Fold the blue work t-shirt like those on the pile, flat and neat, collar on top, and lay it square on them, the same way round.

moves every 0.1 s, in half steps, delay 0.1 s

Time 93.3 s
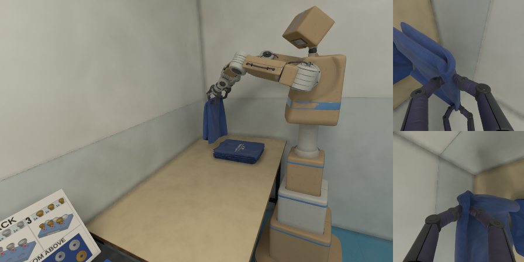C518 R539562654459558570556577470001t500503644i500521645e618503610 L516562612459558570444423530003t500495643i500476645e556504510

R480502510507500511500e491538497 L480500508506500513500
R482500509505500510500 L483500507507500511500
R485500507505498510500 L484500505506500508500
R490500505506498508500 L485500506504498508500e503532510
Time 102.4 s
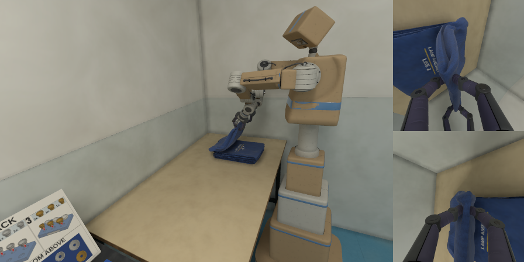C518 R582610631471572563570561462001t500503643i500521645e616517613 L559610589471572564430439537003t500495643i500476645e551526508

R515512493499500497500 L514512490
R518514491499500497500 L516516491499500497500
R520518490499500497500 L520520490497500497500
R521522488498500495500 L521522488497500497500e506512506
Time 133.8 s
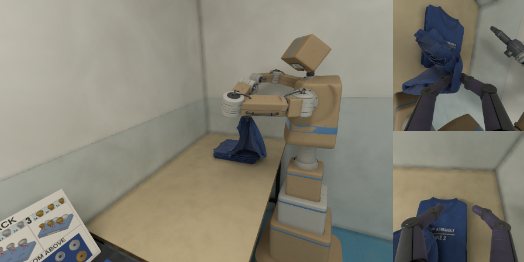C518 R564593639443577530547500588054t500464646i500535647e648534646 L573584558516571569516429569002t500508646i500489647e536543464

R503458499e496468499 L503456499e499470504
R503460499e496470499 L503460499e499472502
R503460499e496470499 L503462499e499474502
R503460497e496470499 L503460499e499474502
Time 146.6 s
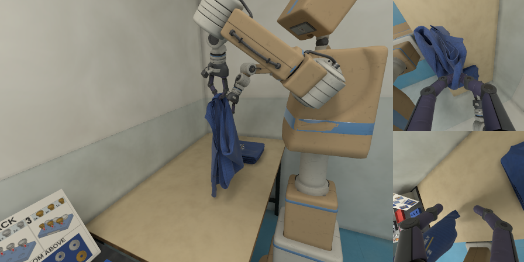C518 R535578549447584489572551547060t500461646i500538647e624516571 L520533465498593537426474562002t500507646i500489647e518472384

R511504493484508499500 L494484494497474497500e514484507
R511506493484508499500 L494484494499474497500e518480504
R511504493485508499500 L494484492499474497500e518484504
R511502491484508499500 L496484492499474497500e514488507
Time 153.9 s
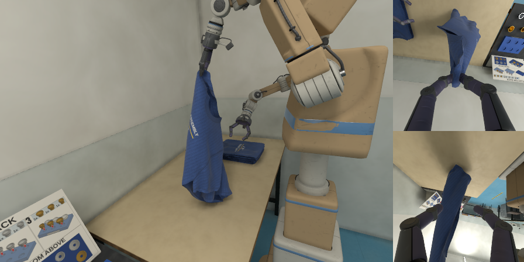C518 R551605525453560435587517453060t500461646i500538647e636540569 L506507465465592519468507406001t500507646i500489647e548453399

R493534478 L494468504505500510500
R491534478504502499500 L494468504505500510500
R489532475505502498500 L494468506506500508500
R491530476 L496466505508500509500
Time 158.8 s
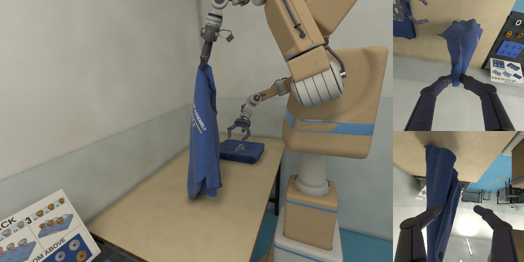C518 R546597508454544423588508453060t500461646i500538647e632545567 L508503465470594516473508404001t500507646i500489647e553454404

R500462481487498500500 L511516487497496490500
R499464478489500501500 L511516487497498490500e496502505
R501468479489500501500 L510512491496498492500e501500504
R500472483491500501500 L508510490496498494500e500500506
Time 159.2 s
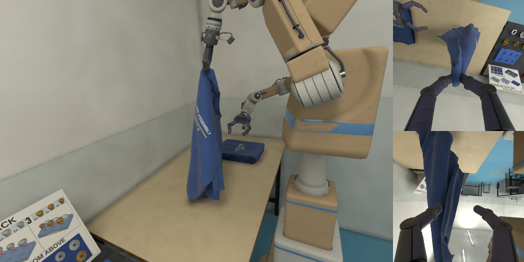C518 R546588504455537419588503453060t500461646i500538647e633544567 L510507463477597513475507403001t500507646i500489647e552454404

R499476485493500502500 L507508492498498495500e498504506
R501480485494500500500 L507508492499498496500
R502484488496500501500 L505504491499500496500
R501488492497500501500 L504502493499500497500
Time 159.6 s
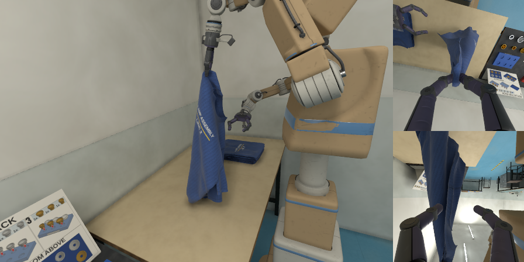C518 R546584501455532417588501453060t500461646i500538647e633544567 L511510462480598510476506403001t500507646i500489647e551454404

R500492494
hold
hold
hold
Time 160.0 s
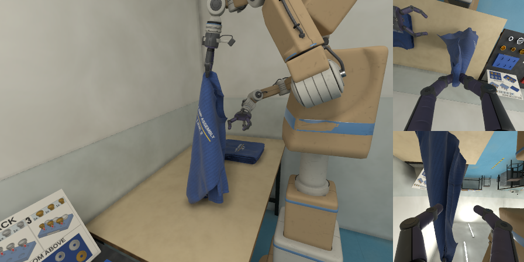C518 R546583500455531416588500453060t500461646i500538647e633544567 L512510462481598510476505403001t500507646i500489647e551454404

hold
hold
hold
hold
hold
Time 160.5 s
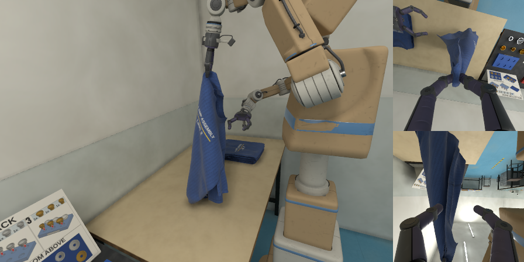C518 R546583500455531416588501453060t500461646i500538647e633544567 L512510462481598510476505403001t500507646i500489647e551454404

hold
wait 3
R501500496t500505500i500495500
R500500494498502499500
R500502494498504499500t500505500i500495500
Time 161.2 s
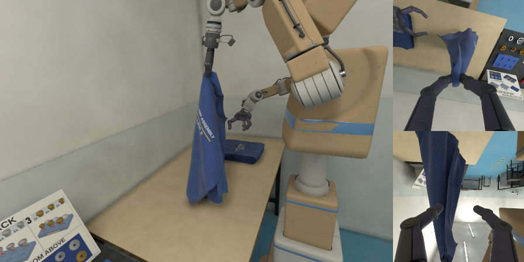C518 R546583500455531416588500452056t500463646i500536647e633545567 L512510462481598510476505403001t500507646i500489647e551454404

R499502491500506500500t500501500i500499500
R498506489499506502500t500507499i500490498
R498508489499508502500t500503500i500497500
R496508486499510502500t500508499i500488498
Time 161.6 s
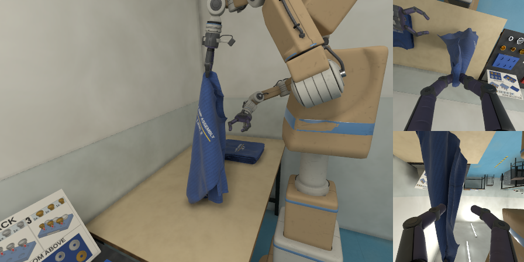C518 R545585499450530419585500448042t500470645i500528646e635547566 L512510462481598510476505403001t500507646i500489647e551454404

R493510483499510502500t500499501i500502501
R493512478499512502500
R491512476497514501500
R489512475497514501500i500503500
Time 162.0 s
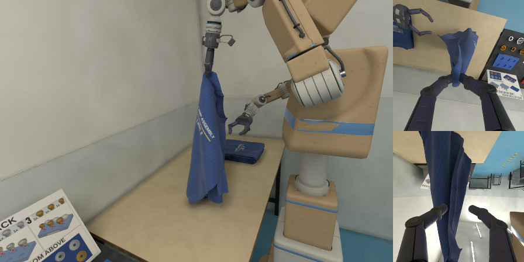C518 R543588495443528423580500441043t500470646i500529647e636551565 L512510462481598510476505403001t500507646i500489647e551454404

R488512475499512502500
R488512475500512500500
R488514473498514499500
R486514472497514501500
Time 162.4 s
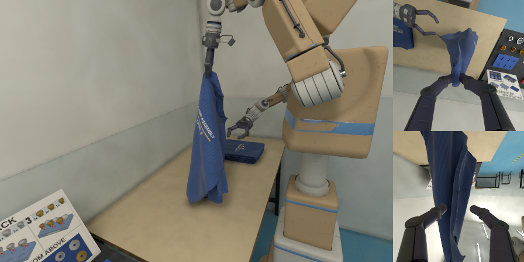C518 R540590491437527428575500434044t500469646i500530647e635555563 L512510462481598510476505403001t500507646i500489647e551454404

R484512471499512502500
R483514471499510502500
R481514468
R475514468
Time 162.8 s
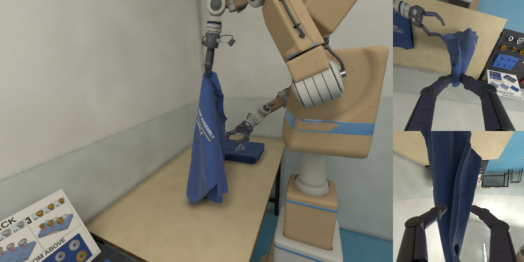C518 R536595484431526433570500428045t500469646i500530647e632562557 L512510462481598510476505403001t500507646i500489647e551454405

R471514469
R470512471
R472510471
R477506473
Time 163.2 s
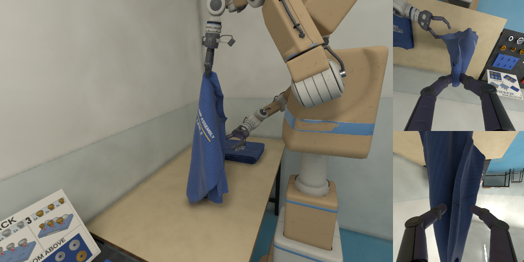C518 R530598479431525432570500428045t500469646i500530647e627565554 L511510462481598510476505403001t500507646i500489647e551454405

R481504476
R485504482
R488504485
R492500487
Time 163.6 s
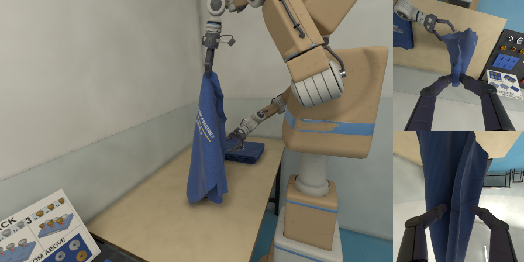C518 R525599475431526433570500428045t500469646i500530647e622568550 L512510462481598510476505403001t500507646i500489647e551454405

R493500489
hold
R501498496500502500500
hold
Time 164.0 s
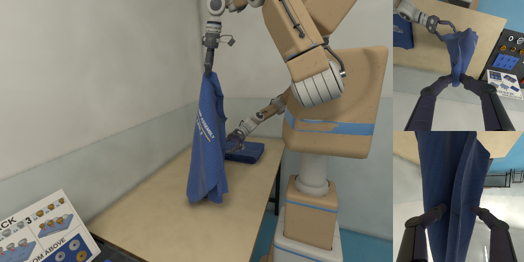C518 R524600473430526433569500428045t500469646i500530647e620569548 L512510462481598510476505403001t500507646i500489647e551454405

hold
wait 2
Rt500506500i500495500
hold
Rt500506500i500495500
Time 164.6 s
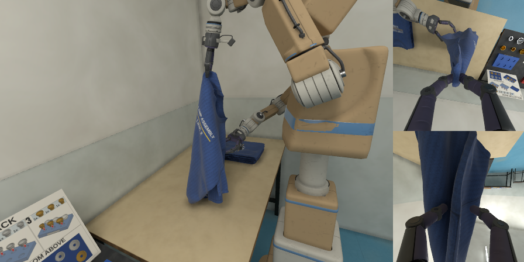C518 R524600474430526433569500428040t500472646i500529647e621569548 L512510462481598510476505403001t500507646i500489647e551454405

Rt500506500i500495500
Rt500506500i500495500
Rt500506500i500495500
Rt500506500i500495500
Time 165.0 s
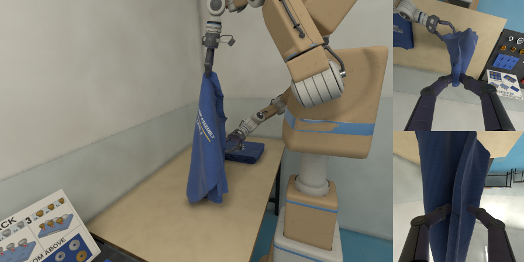C518 R524600474430526433569500428027t500480646i500523646e621569548 L512510462481598510476505403001t500507646i500489647e551454405

Rt500506500i500495500
Rt500506500i500495500
Rt500506500i500495500
Rt500506500i500495500
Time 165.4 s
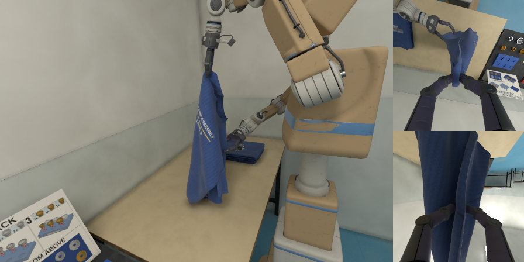C518 R524600474430526433569500428014t500487646i500517647e621569548 L512510462481598510476505403001t500507646i500489647e551454405

Rt500506500i500495500
Rt500506500i500495500
Rt500506500i500495500
Rt500506500i500495500
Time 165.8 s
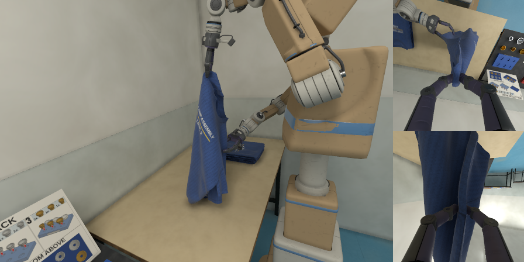C518 R524600474430526433569500428001t500494647i500512647e621569548 L512510462481598510476505403001t500507646i500489647e551454405

Ri500494499
Ri500493499
Rt500508496i500491496
Rt500517491i500478489
Rt500525485i500467480
Rt500527483i500463477
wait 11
R502496501 L499498496
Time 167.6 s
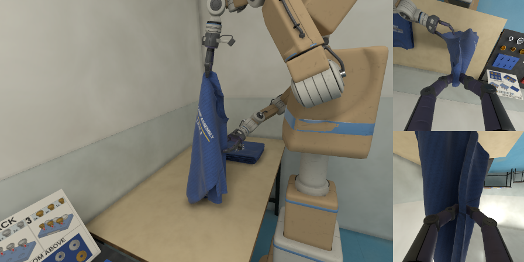C518 R524600474430526433569500428000t500496647i500512647e621569548 L512510462481598510476505403001t500507646i500489647e551454405

R505492504503500499500
R508490507 L499496497502498501500
R511488510503500499500 L496496499
R513484513 L494496498501498503500
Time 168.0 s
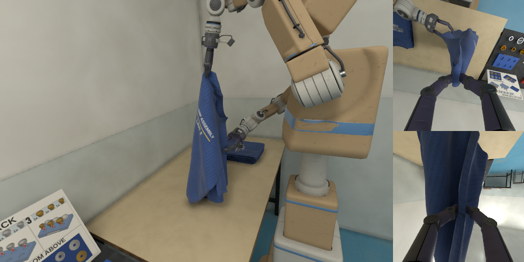C518 R525599475430527434569500428000t500496647i500512647e621568549 L511510462481598510477506403001t500507646i500489647e551454405

R516480516503502497500 L492496497501498503500
R518476521504502495500 L488496498503498503500
R517472523504500495500 L485496499503498503500
R519468524504500495500 L484496499502498505500
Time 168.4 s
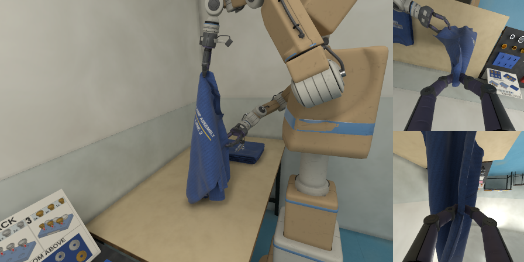C518 R528595480430530435568500427000t500496647i500512647e624564554 L508510463479597511478507403001t500507646i500489647e551455405

R521464524504502495500 L482496498504496506500
R519460524506502496500 L478494497504496506500
R516456520506502494500 L474494495504496506500
R514454515506504494500e498458525 L472494497504496506500
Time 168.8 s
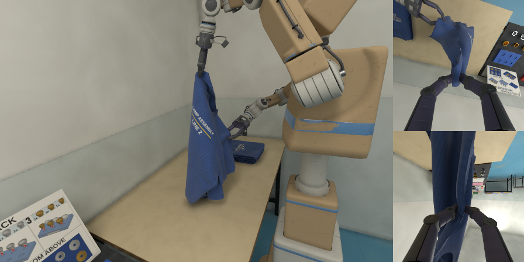C518 R533587486431536437567500426000t500496647i500512647e628558559 L503509463475596513480508402001t500507646i500489647e549455405

R509454511506504494500e495460521 L470496496506496506500
R507450511504504493500 L466496495506494506500
R506446508504504493500 L464496494506494506500
R504446508506504494500 L462496493508494507500
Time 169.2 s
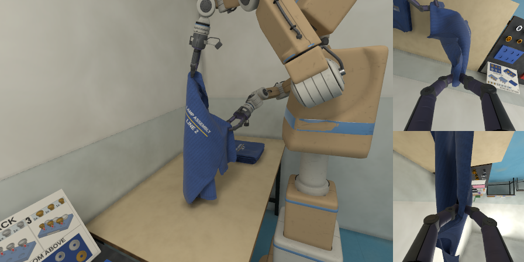C518 R535575489430542442564500423000t500496647i500512647e627548565 L494509463470594516484512402001t500507646i500489647e545456404

R504446508506506494500 L459496490508494507500
R504442506504506493500 L458496488506494506500
R503440503504504493500 L458494488506494508500
R503442503504504493500 L457496489506494508500
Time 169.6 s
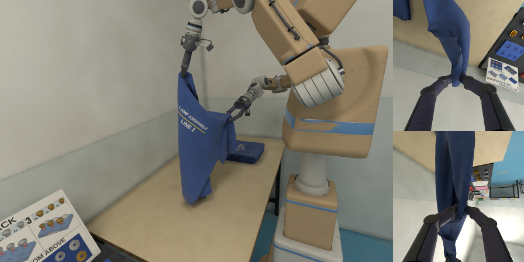C518 R535565492430547446561500421000t500496647i500512647e624541567 L486508462466592519487515402001t500507646i500489647e542457403

R503440503504506493500 L457496489506494506500
R502442501507506492500 L458496488508494507500
R500442500507506492500 L458496488508494507500
R501442498504506493500 L462496487506494506500
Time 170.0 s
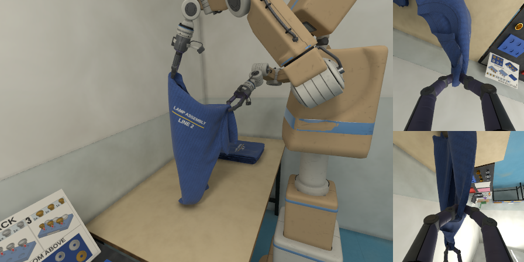C518 R535553493430553451557500418000t500496647i500512647e618529568 L476508461460589522491520402001t500507646i500489647e538459401

R503442497504506493500 L463494490506494506500
R502444494504506495500 L465494490506494506500
R501444492504506495500 L465496490506496506500e477520505
R501444490502508494500 L465496490506496506500e475522506
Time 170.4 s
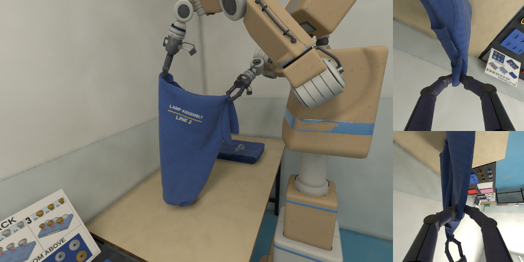C518 R535540493431557457553500415000t500496647i500512647e611514566 L466507459455586524494524403001t500507646i500489647e534462401

R499444489502508494500 L466496488506494506500
R498444487504508495500 L468494489507494504500
R499444485504508495500e483436477 L470494490507496504500
R500444481504508495500e488432475 L470494490506496506500
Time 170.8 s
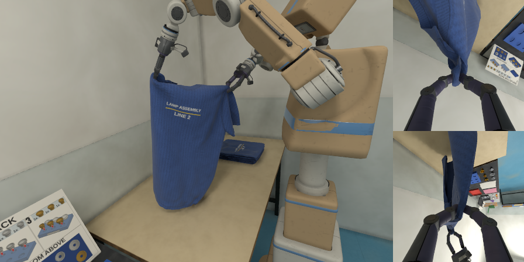C518 R535530491430561461548500412000t500496647i500512647e607505563 L459507458452584526496528404001t500507646i500489647e531464400

R500446481504508495500e495432473 L472494490506496506500
R500448481501508496500e502434471 L472494490506496506500
R498452480501508496500e503440472 L476494490507496504500e482518511
R500456483503506497500e506444470 L480494491505496504500e485518512
